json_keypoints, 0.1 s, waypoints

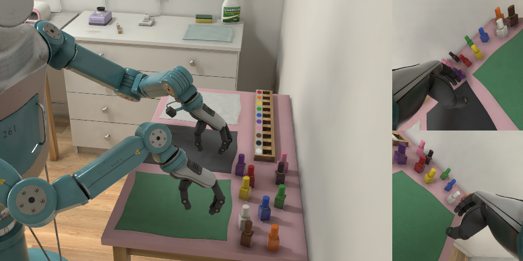R 656 -25 838, 3 0 -100, 99 15 3, 44, tips 15 17 124, 21 76 125, 4 76 126. L 616 232 840, -1 0 -100, -99 -14 1, 44, tips 15 -17 125, 21 -76 125, 4 -76 125. Base. Camera 866 -872 1560, -22 83 -51, 96 27 3
{"right": {"points": [652.0, -24.5, 957.6, 624.3, -29.6, 836.7, 687.4, -19.9, 838.7], "thumb": [15.1, 17.2, 124.1], "index": [21.0, 76.1, 125.2], "middle": [4.2, 76.0, 125.5]}, "left": {"points": [617.0, 231.8, 959.6, 584.6, 227.5, 839.8, 648.0, 236.2, 839.4], "thumb": [15.3, -17.2, 124.8], "index": [21.0, -76.1, 125.5], "middle": [4.2, -76.4, 125.0]}, "base": [0.0, 0.0, 0.000]}

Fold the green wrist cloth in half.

{"right": {"points": [660.9, -23.4, 952.4, 632.0, -27.9, 831.7, 694.7, -18.2, 833.0], "thumb": [15.4, 17.7, 124.9], "index": [21.0, 75.7, 125.9], "middle": [4.2, 76.2, 125.6]}, "left": {"points": [628.2, 196.0, 953.0, 595.4, 193.2, 833.2, 659.5, 199.2, 832.8], "thumb": [15.4, -17.0, 124.8], "index": [21.0, -76.4, 125.9], "middle": [4.2, -76.6, 125.1]}}
